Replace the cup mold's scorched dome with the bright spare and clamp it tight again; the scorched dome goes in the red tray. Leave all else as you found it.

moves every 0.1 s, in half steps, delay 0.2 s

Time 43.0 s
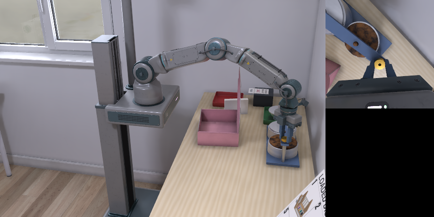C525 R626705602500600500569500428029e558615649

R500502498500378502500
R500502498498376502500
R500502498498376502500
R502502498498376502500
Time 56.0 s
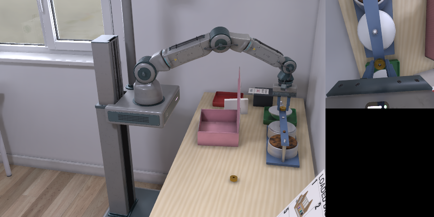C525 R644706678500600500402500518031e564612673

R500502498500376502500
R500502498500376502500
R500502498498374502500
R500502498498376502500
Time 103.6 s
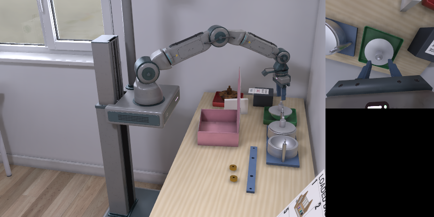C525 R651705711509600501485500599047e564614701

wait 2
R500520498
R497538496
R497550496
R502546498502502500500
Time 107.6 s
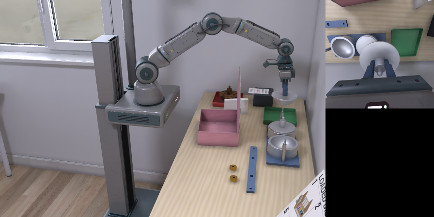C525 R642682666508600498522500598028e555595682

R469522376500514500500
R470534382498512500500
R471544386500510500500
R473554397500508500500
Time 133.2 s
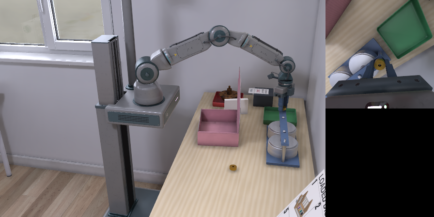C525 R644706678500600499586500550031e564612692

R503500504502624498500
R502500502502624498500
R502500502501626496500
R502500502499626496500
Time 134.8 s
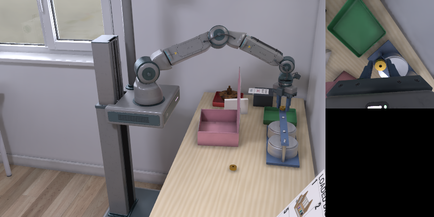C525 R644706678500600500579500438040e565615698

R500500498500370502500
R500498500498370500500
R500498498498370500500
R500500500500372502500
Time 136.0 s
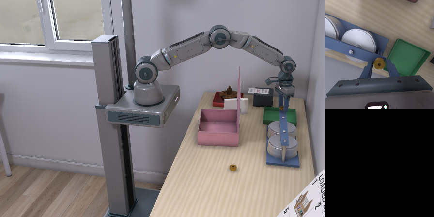C525 R644705678501600500457500590040e564610680

R500500500500370502500
R500500498500372502500
R500500500500372500500
R500500500500370500500
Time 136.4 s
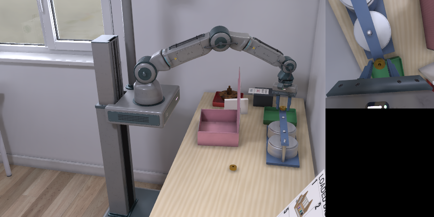C525 R644705678500600500406500534040e564611676

R500500500500370500500
R500500498498370500500
R498500500498380500500
R500500500500420502500
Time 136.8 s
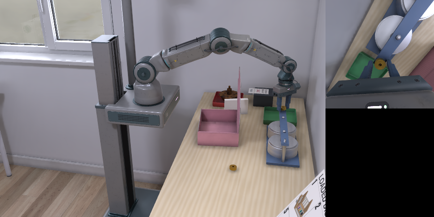C525 R644705678500600500421500439040e563613668

R500500500
R500500500500494500500
hold
hold
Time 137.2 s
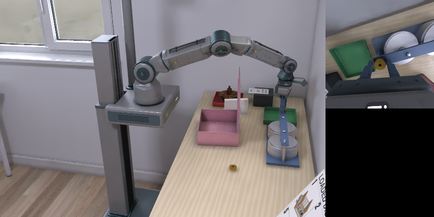C525 R644705678500600500457500410040e563614666

R500500498500514500477
R500500498500534500500
R498500500502572498500e500488518
R500500500502606498500
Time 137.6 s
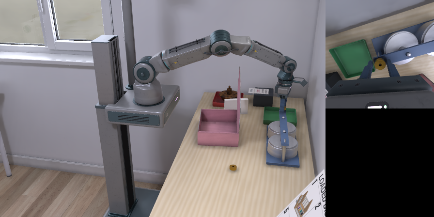C525 R644705678500600500455500411031e563614666

R500500500502624498500
R500498500502628500500
R500498500502630498500
R500498500500630498500
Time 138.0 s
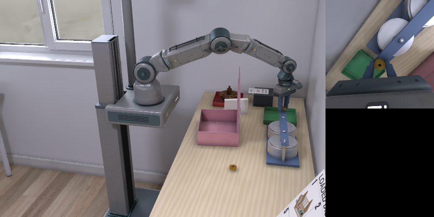C525 R644705678500600500406500465031e564612672

R500498500500630498500
R500498500500628498500
R500498500500630498500
R500498500500630498500
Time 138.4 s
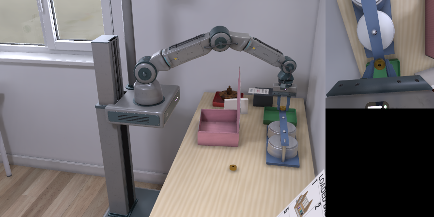C525 R644706678500600500414500552031e564611678

R500498500500630498500
R500498500500628498500
R500498500500628498500
R500498500500630498500
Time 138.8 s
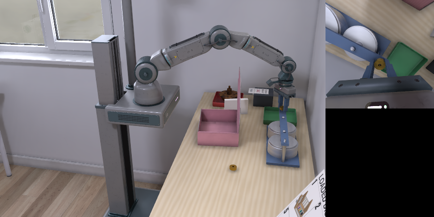C525 R644706678500600500487500599031e564611684

R500498500500630498500
R500498500500630498500
R500498500500628498500
R500498500502630498500
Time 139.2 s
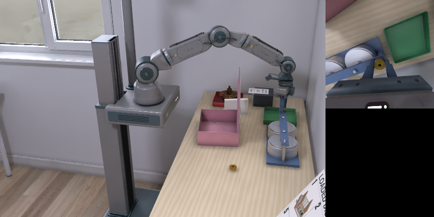C525 R644706678500600500569500573031e564612690

R500498502502630498500e499508535
R500498502500630498500
R500496502500628498500
R500496502499628496500
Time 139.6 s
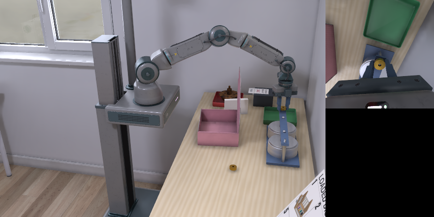C525 R644706678499600500600501492031e565614696

R500496500499630496500
R500496500500622498500
R500496500500580498500
R500496502500534498500
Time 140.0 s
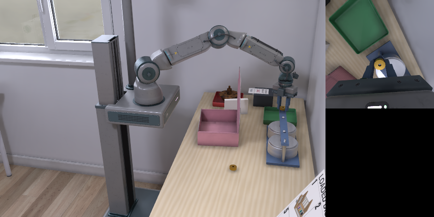C525 R644706678500600500556500417031e565616700

hold
hold
R500496502500486500510
R500496502500466500500
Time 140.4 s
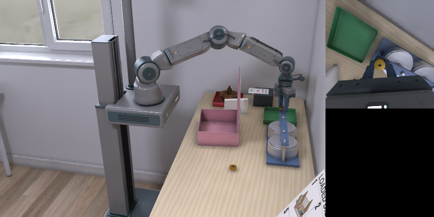C525 R644706678500600500534500406031e565617701

R498500498498428500500
R498502498498394500500
R498502498500374500500
R500500498500372502500
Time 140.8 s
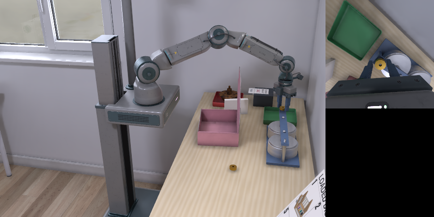C525 R644706678500600500563500422041e565615699

R500500498498372502500
R502500500498370500500
R500500500500370500500
R498500498500370502500
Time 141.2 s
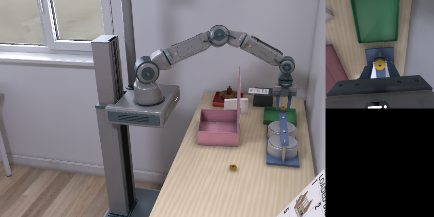C525 R644706678500600500600500500041e564612694

R500500498498372502500
R500500500498372500500e500496478
R500500500500370500500
R498500498500370502500
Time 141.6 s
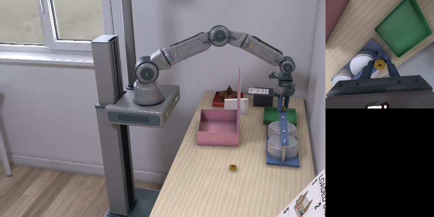C525 R644706678500600500571500570041e564611689

R500498498498370502500
R500500500498372500500
R500500500498372500500
R498500500500372502500
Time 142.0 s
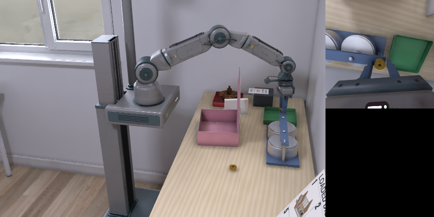C525 R644705678500600500478500598041e564610682

R500500500500370502500
R500502500498370502500
R500502500498370500500
R500500500500372500500
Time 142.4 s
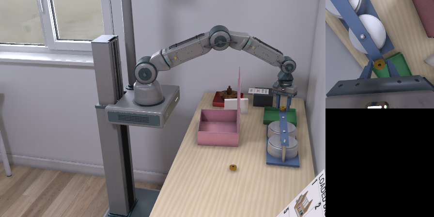C525 R644705678500600500410500545041e564611676

R500500498500372500500
R500500498500370500500
R498500502498370502500
R500500500498380502500
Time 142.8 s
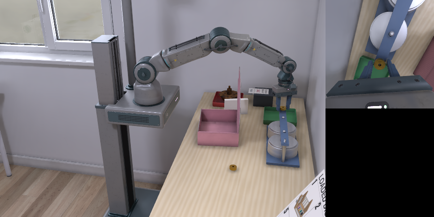C525 R644706678500600500409500458041e563612670

R500500500500420500500
hold
hold
hold
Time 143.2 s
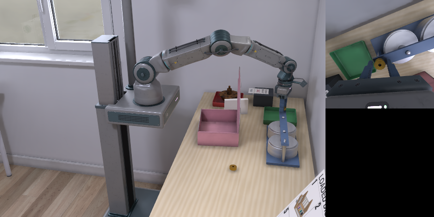C525 R644706678500600500457500410041e563614666

hold
R500500500500514500477
R500500500500532500500
R500500500500570500500
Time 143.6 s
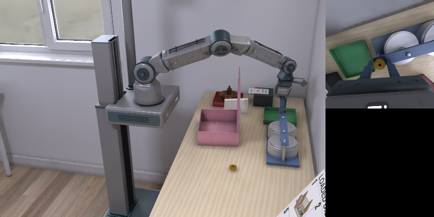C525 R644706678500600500456500410038e563614666

R500500500500604500500
R500500500500624500500
R500500500500630500500
R500500500500630498500
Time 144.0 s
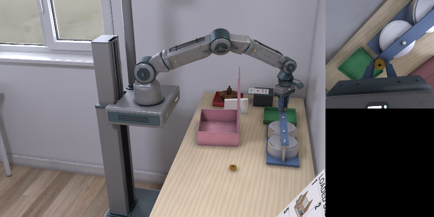C525 R644706678500600500411500455031e563612670

R500500500500630498500
R500500500500628498500
R500500498500630498500e501494536
R500500500500630498500
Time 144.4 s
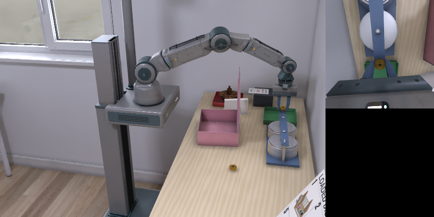C525 R644706678499600500409499541031e564612676

R500500500500630498500
R500500500500628498500
R500500500500628498500
R500500500500630498500
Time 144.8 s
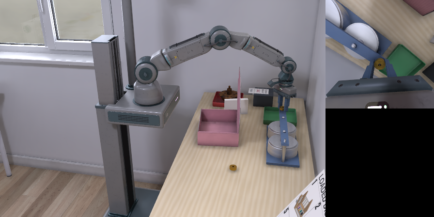C525 R644706678499600500475500597031e564611683

R500500500500630498500
R500500500500630498500
R500500500500628498500
R500500500500628498500
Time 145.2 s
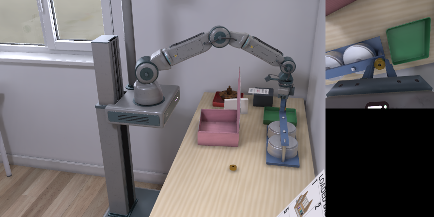C525 R644706678500600500560500580031e564612688

R500500502500630498500
R500500502500630498500
R500500502500630498500
R500500502500628498500
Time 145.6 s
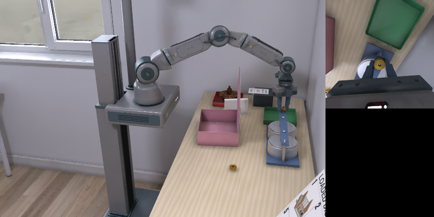C525 R644706678499600500600501503031e565613694

R500500502499628496500
R500500502499628496500
R500500502499622496500
R500500502500580498500
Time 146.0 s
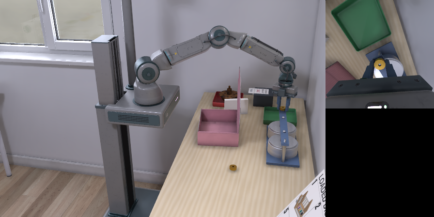C525 R644706678499600500565500424031e565616699

R500500502500534498500
hold
hold
R500500502500486500510
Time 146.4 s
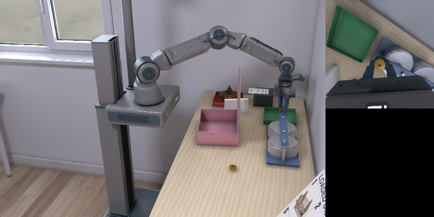C525 R644706678500600500534500406031e565617701

R500500502498466500500
R500500500498428500500e499494494
R500500498500394500500
R499500496500376500500
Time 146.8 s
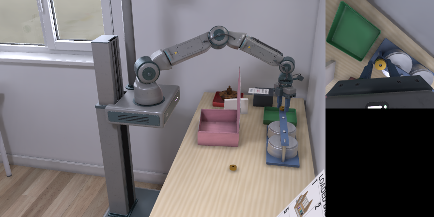C525 R644706678500600500555500417041e565616700

R499500496500372500500
R500498500498370502500
R500500500498370502500
R500500500500370502500
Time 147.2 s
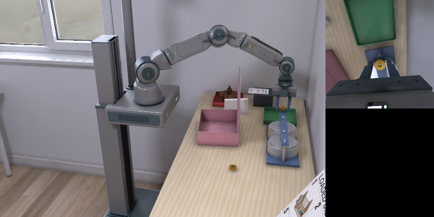C525 R644706678500600500599500489041e565613695

R500500498500372502500
R500498498500372502500
R500500500500370502500
R500500500500370500500
